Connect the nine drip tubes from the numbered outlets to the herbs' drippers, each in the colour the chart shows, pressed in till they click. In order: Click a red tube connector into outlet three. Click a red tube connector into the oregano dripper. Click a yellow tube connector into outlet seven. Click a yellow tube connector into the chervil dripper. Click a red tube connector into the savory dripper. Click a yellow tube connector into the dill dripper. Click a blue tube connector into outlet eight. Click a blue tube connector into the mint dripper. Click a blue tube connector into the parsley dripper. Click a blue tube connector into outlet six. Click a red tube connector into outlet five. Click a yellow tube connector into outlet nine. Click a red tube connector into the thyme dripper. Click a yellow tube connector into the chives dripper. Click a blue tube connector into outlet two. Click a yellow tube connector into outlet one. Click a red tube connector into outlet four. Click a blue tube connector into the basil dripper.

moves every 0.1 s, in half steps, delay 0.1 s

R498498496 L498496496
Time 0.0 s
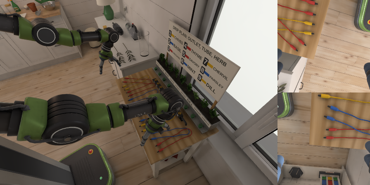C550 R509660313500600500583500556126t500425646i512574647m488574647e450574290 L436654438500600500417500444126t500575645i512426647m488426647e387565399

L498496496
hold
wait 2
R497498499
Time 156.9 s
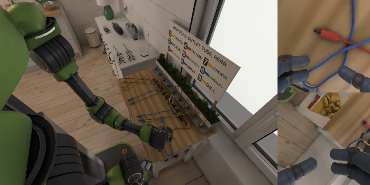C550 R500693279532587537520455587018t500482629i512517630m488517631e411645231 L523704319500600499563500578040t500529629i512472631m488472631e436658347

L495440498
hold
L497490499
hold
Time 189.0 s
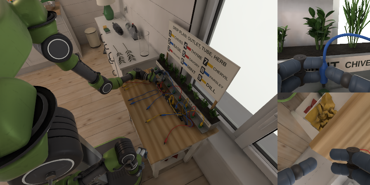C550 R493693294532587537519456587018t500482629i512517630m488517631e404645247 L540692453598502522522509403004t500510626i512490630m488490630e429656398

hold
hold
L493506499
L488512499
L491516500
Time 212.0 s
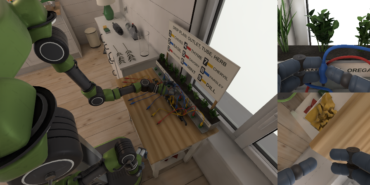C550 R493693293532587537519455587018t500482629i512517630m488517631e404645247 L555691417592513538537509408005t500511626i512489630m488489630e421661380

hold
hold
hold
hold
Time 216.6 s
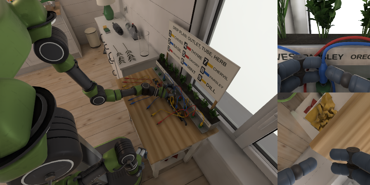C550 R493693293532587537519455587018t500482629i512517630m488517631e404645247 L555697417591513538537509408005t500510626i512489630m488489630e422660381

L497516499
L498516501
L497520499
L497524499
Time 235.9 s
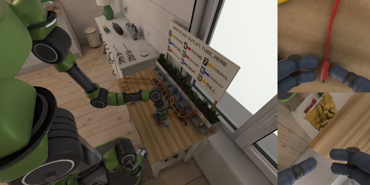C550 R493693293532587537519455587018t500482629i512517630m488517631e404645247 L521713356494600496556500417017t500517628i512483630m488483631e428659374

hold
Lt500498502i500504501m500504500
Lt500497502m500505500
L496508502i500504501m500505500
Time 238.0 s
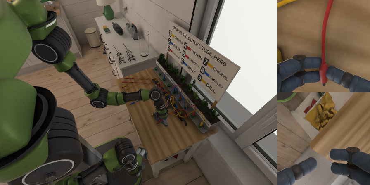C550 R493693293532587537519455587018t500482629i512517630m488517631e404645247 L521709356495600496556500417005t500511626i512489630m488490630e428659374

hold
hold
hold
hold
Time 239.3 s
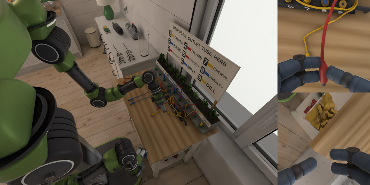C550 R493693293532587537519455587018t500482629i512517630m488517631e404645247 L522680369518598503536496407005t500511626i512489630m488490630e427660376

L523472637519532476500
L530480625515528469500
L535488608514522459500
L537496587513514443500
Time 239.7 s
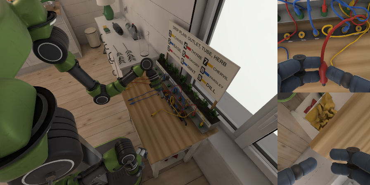C550 R493693293532587537519455587018t500482629i512517630m488517631e404645247 L526674392535593508518502402005t500511626i512489630m488489630e429659381

L539508570516506433500
L540528558521500423500
L538550550524498422500
L528562535521500421500
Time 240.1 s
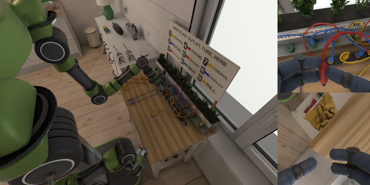C550 R493693293532587537519455587018t500482629i512517630m488517631e404645247 L534675405566574512513505401005t500511626i512489630m488489630e422660381

L516564521517502421500
L505562509515500426500
L500558504516494437500
L499556503513492457500
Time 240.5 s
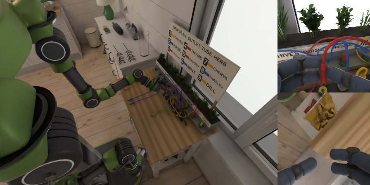C550 R493693293532587537519455587018t500482629i512517630m488517631e404645247 L539684410592536517515509401005t500511625i512489630m488489630e410662376

L501552502511492474500
L500538500
L500520500502498495500
hold
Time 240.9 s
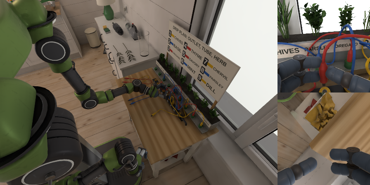C550 R493693293532587537519455587018t500482629i512517630m488517631e404645247 L540693411596515523521512403005t500511625i512489630m488489630e409662375

hold
hold
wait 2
L501498497
hold
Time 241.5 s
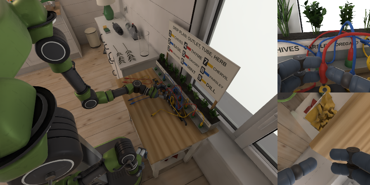C550 R493693293532587537519455587018t500482629i512517630m488517631e404645247 L540694411596515523521511403005t500511625i512489630m488489630e409662375

hold
hold
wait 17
L495504498503500496500
L492510498502500495500
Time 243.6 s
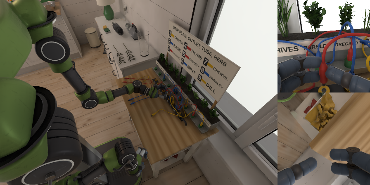C550 R493693293532587537519455587018t500482629i512517630m488517631e404645247 L540694411596515523521511403005t500511625i512489630m488489630e409662375

L493514499
L497512499501500497500
L503508501
L504508500
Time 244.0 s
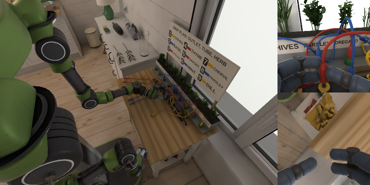C550 R493693293532587537519455587018t500482629i512517630m488517631e404645247 L539696410597513523521512403005t500511625i512489630m488489630e409662375

L504508500
L502510499
L500510500
L498510501
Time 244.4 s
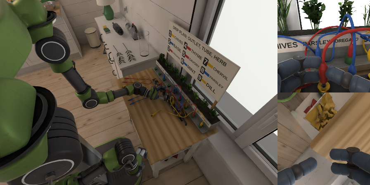C550 R493693293532587537519455587018t500482629i512517630m488517631e404645247 L540697410597512523521512403005t500511625i512489630m488489630e410662376

L498508501
hold
hold
hold
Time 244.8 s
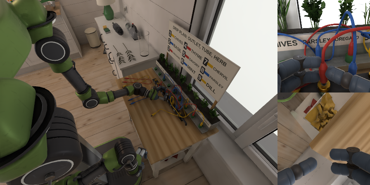C550 R493693293532587537519455587018t500482629i512517630m488517631e404645247 L540698411597512523521512403005t500511625i512489630m488489630e411662376

L499508498
L499512498
L497516499
L497518499
L497520499
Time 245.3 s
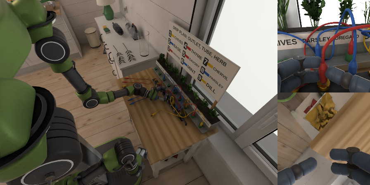C550 R493693293532587537519455587018t500482629i512517630m488517631e404645247 L540699411597512523521512403005t500511625i512489630m488489630e411662376

L497524499
hold
hold
hold
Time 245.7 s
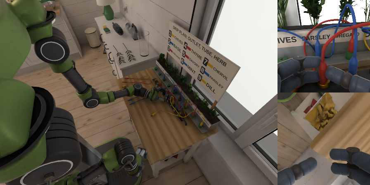C550 R493693293532587537519455587018t500482629i512517630m488517631e404645247 L540700411597512523521512403005t500510625i512489630m488489631e412662377

L497506499500500500500
R504500503502504499500 L499500498t500487493i500513492
R515500508507516496500 L500498500t500492496i500509494m500509494
R531500515515534494500 L497498499t500500501i500501498m500501498
R549500524524552494500 L485498497t500507504i500495500m500495500
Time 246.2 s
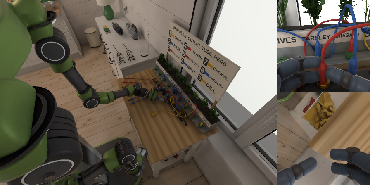C550 R494693294535586537523453585018t500482629i512517630m488517631e404645247 L540700411597512523521512403005t500511625i512489631m488489631e411662376

R560500532531564495500 L472496494t500508504i500494500m500494500
R564500552537570496500 L456494489t500507504i500495500m500494500
R557500574540572499500 L448492487t500497501i500504500m500504500
R544500596543572504500 L441490486i500505500m500505500
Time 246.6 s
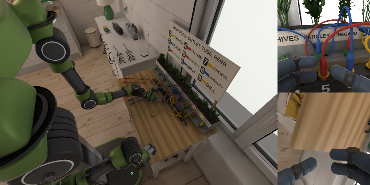C550 R505693301552578536549439562018t500482629i512517630m488517631e409649250 L535700409597512523521512403019t500518630i512483631m488483631e408662374

R529500611545570512500 L439488487t500494499i500505500
R515500619544570520500 L439484487496502505500t500495500i500505500m500505500
R507500621542570528500 L441478486491506514500t500495500i500505500m500505500
R502500619537568535500 L446464488486508525500t500495500i500505500m500505500
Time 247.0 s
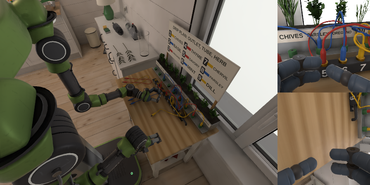C550 R511693322561573530574434513018t500482629i512517630m488517631e426656251 L524697407596515521520511403003t500510630i512490631m488491631e397661368

R501498617532568540500 L451450488482510539500t500495500i500505500m500505500
R501498613528568544500 L456432489483510554500t500497499i500502499m500502499
R503496607523566547500 L460418492488506567500t500492494i500506496m500506496
R504496602518566551500 L458418493495498573500t500487489i500511493m500511493
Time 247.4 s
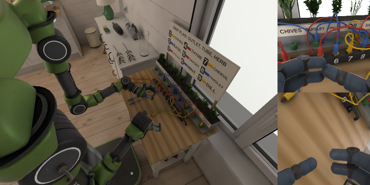C550 R511693339554581521583451475018t500482629i512517630m488517631e438660259 L517689405591538514512506401000t500506629i512494630m488494630e394660365

R505496599511564555500 L455426492506492571500t500485488i500513492m500513492
R505496595505562556500 L443454490528502549500t500490493i500509495m500509495
R504496593500560559500 L430484487550518526500t500495497i500505498m500505498
R505496586494556557500 L422508485563534512500t500499500i500501500m500501500
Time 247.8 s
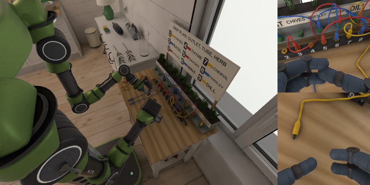C550 R512693355532594509578479442018t500482629i512517630m488517631e452662275 L508679403572567519509518402000t500501625i512498628m488498628e396661367

R503496578489552556500 L419520484566542508500t500503502i500498501m500498501
R504496568487542548500 L422524485565548511500t500503502i500498502m500498502
R504496559488530538500 L422528485562550515500i500499501m500499501
R503498539494518523500 L423530487559552517500
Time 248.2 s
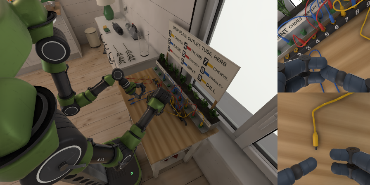C550 R512693369502600497562497421018t500482629i512517630m488517631e466658291 L495683401574562525484553417000t500504628i512496630m488496630e384658361

L422530485556554520500
L422528485552558522500t500500501
L422526485550558526500t500499500
L422524485546560528500
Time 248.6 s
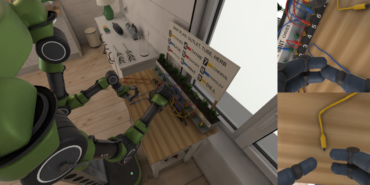C550 R512693372494600496557500418018t500482629i512517630m488517631e471656296 L482688399575563521454572448000t500504628i512496630m488496630e374654356

L424522484544562531500
L424520484540562533500
L426516480537564532500t500501500
L427510478535564531500t500504501i500497500m500497500
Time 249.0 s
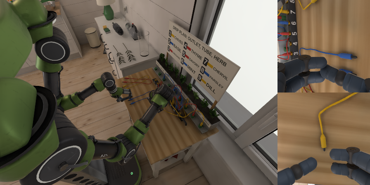C550 R512693372494600496557500418018t500482629i512517630m488517631e471656296 L469692396569571512430570488000t500504628i512496630m488496630e367650354

L433504477530564532500t500509501i500492500m500492500
L440500477528560531500t500513501i500488500m500488500
L449500480523554526500t500510501
L459498483518544522500
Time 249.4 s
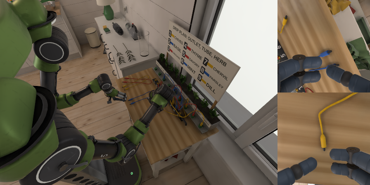C550 R512693372494600496557500418018t500482629i512517630m488517631e471656296 L457693392558582502421555528011t500514629i512487630m488487630e360647355

L468498487513534516500
L482500491508520511500
L491500496
hold
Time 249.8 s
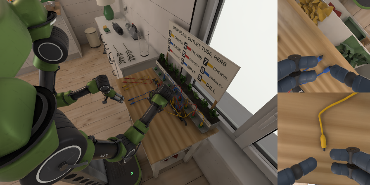C550 R512693372494600496557500418018t500482629i512517630m488517631e471656296 L452693391550587498424545546018t500518630i512483630m488483630e356645358

hold
hold
R499518498
R500540500
R500558500500498500500
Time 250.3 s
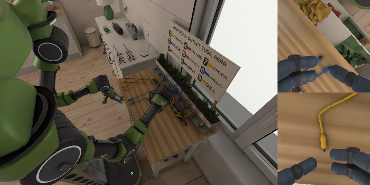C550 R512694372494600496557500418018t500482629i512517630m488517631e471656296 L452693391549587498424544547018t500518630i512483630m488483630e356645359

R500564500
R499562498
R499556498
R499546498
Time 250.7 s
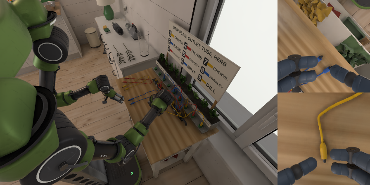C550 R512706373494600496558500419018t500482629i512517630m488517631e470657295 L452693391549587498424544547018t500518630i512483630m488483630e356645359

R499538498
R499534498
R499530498
R499520498
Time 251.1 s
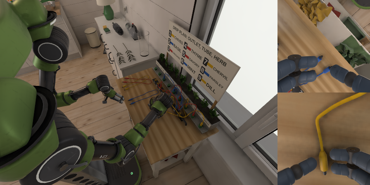C550 R512712373494600496558500419018t500482629i512517630m488517631e470657295 L452693391549587498424545547018t500518630i512483630m488483630e356645359

hold
hold
Rt500503501i500496500m500496500
Rm500495500
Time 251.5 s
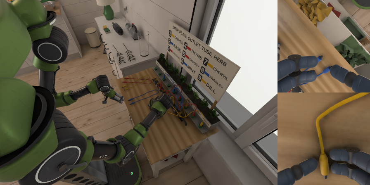C550 R512713373494600497558500419016t500483628i512516630m488516631e470657295 L452693390549587498424545547018t500518630i512483630m488483630e356645359

Rt500503501i500496500m500495500
R498508496t500503501i500496500m500495500
Rt500503501i500496500m500495500
Rt500498502i500496501m500500499
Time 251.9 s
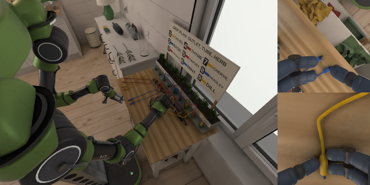C550 R512713373494600497558501419008t500486628i512512630m488512631e470657295 L452693391549587498424545547018t500518630i512483630m488483630e356645359

Rt500501500i500499500m500498499
Rt500508495i500494496m500492495
Rt500515490i500490494m500487493
Rt500516489i500488493m500486492
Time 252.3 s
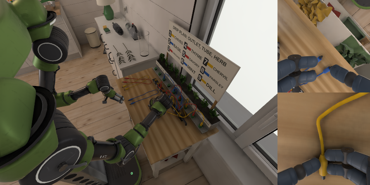C550 R512713373494600496558500419005t500488627i512510629m488510630e470657295 L452693390549587498424545547018t500518630i512483630m488483630e356645359

Rt500514491
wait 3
R498502496
R498496496
R498486496
